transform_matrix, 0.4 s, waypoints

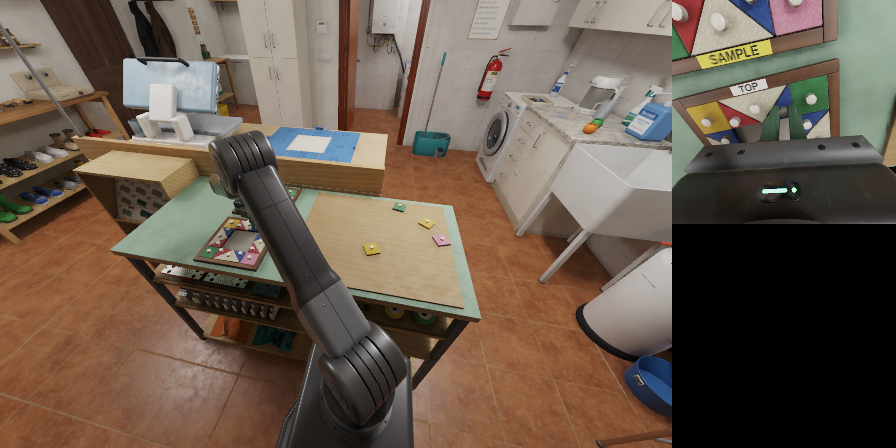R 531 464 31, 0 0 -100, -14 -99 0, 12. Base. Head 11 42. Camera -86 19 666, 73 14 -67, 20 -98 0
matrix: 0.990 -0.144 -0.004 0.531 -0.144 -0.990 -0.003 0.464 -0.004 0.003 -1.000 0.031; gripper: 0.012
base: 0.000 0.000 0.000
head: 0.197 0.732

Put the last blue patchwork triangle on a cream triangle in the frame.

matrix: 0.988 -0.152 -0.003 0.531 -0.152 -0.988 -0.002 0.464 -0.002 0.002 -1.000 0.029; gripper: 0.000
head: 0.190 0.732
